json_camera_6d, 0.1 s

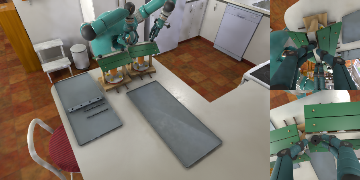R -32 -345 1242, 1 73 69, 95 -22 21, 36, tips 0 -27 146, 12 26 146, -12 26 146. L 126 -388 1265, -41 68 61, 8 69 -72, 4, tips 0 11 146, 12 -10 147, -12 -10 146. Base. Camera 874, 0 -72 -69
{"right": {"position": [-0.032, -0.345, 1.242], "rotation": [-0.304, -0.651, 0.695, 0.953, -0.218, 0.212], "gripper": 0.036, "thumb": [0.000, -0.027, 0.146], "index": [0.012, 0.026, 0.146], "middle": [-0.012, 0.026, 0.146]}, "left": {"position": [0.126, -0.388, 1.265], "rotation": [0.906, 0.247, 0.343, 0.084, 0.691, -0.718], "gripper": 0.004, "thumb": [0.000, 0.011, 0.146], "index": [0.012, -0.010, 0.147], "middle": [-0.012, -0.010, 0.146]}, "base": [0.000, 0.000, 0.000]}

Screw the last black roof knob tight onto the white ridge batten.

{"right": {"position": [-0.032, -0.344, 1.243], "rotation": [-0.347, -0.642, 0.684, 0.938, -0.246, 0.245], "gripper": 0.036, "thumb": [0.000, -0.027, 0.146], "index": [0.012, 0.026, 0.146], "middle": [-0.012, 0.025, 0.146]}, "left": {"position": [0.127, -0.386, 1.267], "rotation": [0.906, 0.247, 0.344, 0.084, 0.692, -0.717], "gripper": 0.006, "thumb": [0.000, 0.011, 0.145], "index": [0.012, -0.014, 0.149], "middle": [-0.012, -0.010, 0.146]}, "base": [0.000, 0.000, 0.000]}
